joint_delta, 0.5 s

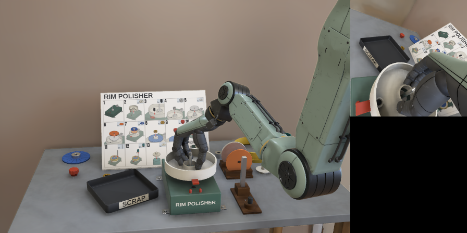R joints 14 8 100 22 -76 -35, 604 -33 119, 1 2 -100, 93 38 1, 38, tips 20 25 149, 28 82 150, 5 82 150, -16 76 145. Torso joints 765. Base. Camera -268 572 643, 80 -50 -34, -53 -85 1

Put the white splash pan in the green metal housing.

R500496481502523491486t502527493i499483495m500492497 B500500500
